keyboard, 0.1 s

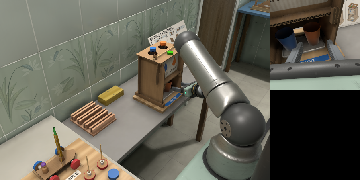R 239 787 1145, -57 35 74, 79 0 61, 59. Base. Camera 881, 0 58 82, 100 0 0

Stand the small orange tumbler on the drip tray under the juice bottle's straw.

> d10 s9
